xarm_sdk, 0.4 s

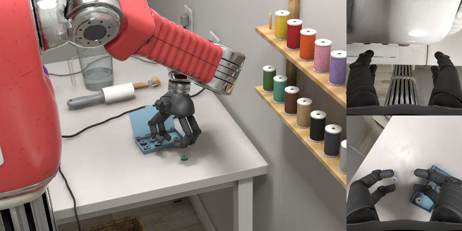R 419 -454 44, -20 23 -95, 77 63 0, 38, tips 18 -27 131, 18 27 131, -18 27 131, -18 -27 131. L 471 -7 245, 0 0 -100, 0 -100 0, 126, tips 18 74 147, 18 -74 147, -18 -74 147, -18 74 147. Camera -876 -155 878, 85 -20 -49, -27 -96 -6
right.set_servo_cartesian([419.2, -454.0, 43.9, -179.8, -17.8, 129.2])
right.set_gripper_position(259)
right.move_thumb(18.4, -27.1, 130.9)
right.move_index(18.4, 27.3, 130.9)
right.move_middle(-18.4, 27.0, 130.9)
right.move_ring(-18.4, -27.1, 130.9)
left.set_servo_cartesian([471.3, -6.5, 244.5, 180.0, 0.1, 0.0])
left.set_gripper_position(850)
left.move_thumb(18.4, 74.0, 146.6)
left.move_index(18.4, -74.1, 146.5)
left.move_middle(-18.4, -74.1, 146.5)
left.move_ring(-18.4, 74.1, 146.5)

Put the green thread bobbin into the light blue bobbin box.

right.set_servo_cartesian([397.0, -466.7, 25.8, -180.2, -18.0, 118.1])
right.set_gripper_position(262)
right.move_thumb(18.4, -27.1, 131.1)
right.move_index(18.4, 28.3, 130.8)
right.move_middle(-18.4, 27.0, 131.1)
right.move_ring(-18.4, -27.1, 131.1)
left.set_servo_cartesian([471.0, -6.5, 244.7, 180.0, 0.1, 0.0])
